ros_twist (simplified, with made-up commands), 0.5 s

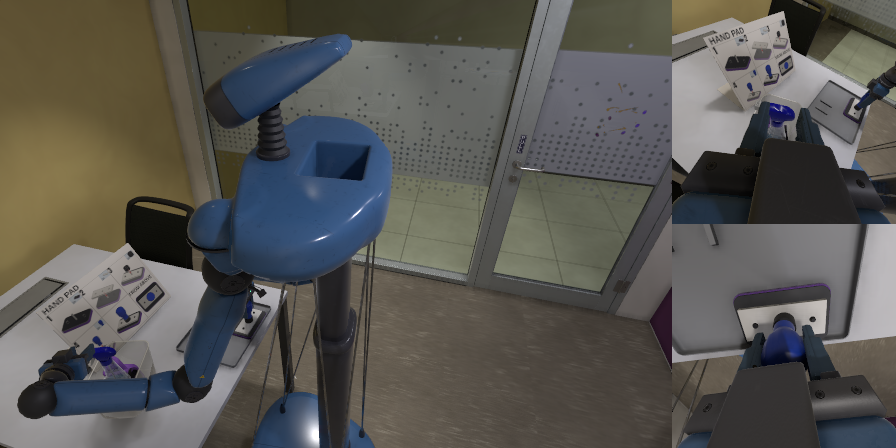R 278 -234 84, 0 0 -100, -9 -100 0, 46. L 543 245 376, 34 -85 -41, -93 -37 0, 36. Base. Camera -252 834 1281, 13 -82 -56, -99 -16 0

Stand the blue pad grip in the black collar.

right_twist: {linear: {x: 0.000, y: 0.000, z: -0.003}, angular: {x: 0.00, y: 0.01, z: -2.13}}
right_gripper: {position: 0.036}
left_twist: {linear: {x: 0.000, y: 0.000, z: 0.000}, angular: {x: 0.00, y: 0.00, z: 0.00}}
left_gripper: {position: 0.036}
cmd_vel: {linear: {x: 0.000, y: 0.000}, angular: {z: 0.000}}
